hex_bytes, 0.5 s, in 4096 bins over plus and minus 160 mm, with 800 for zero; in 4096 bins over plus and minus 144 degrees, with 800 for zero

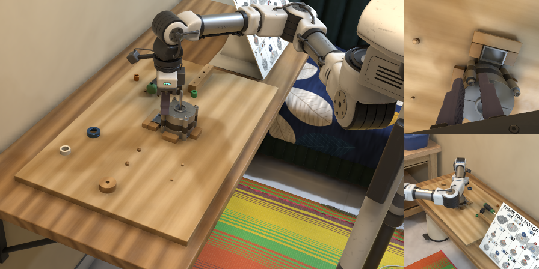R -21 800 1159, 0 100 1, -8 -1 100, 20. Base. Camera 898, 6 60 80, 100 -9 0

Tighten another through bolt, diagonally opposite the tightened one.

7FD7FC80D8018027A2FF3800800800
